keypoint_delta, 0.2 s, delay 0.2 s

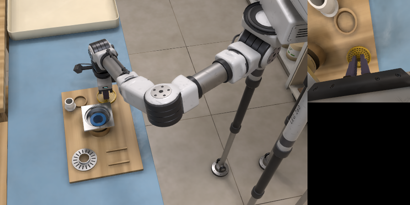R -149 1125 876, 0 100 0, -18 0 98, 11. Base. Camera 1156, 2 80 60, 100 -2 0

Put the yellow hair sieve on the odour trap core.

R500472497498501512502501490
